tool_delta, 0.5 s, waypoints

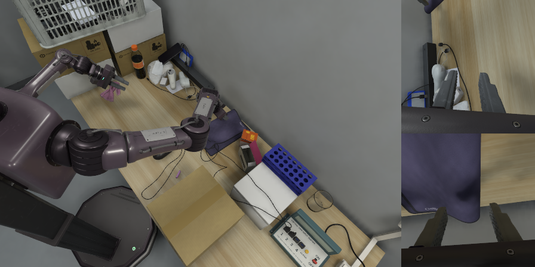R 149 1008 740, 43 85 29, -56 0 83, 56. L -359 910 836, 80 60 -3, -59 77 -26, 28. Base. Camera 1080, 3 85 52, 100 -3 0

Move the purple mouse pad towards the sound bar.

R493502505500499500500 L500500500500500500500 B500500500
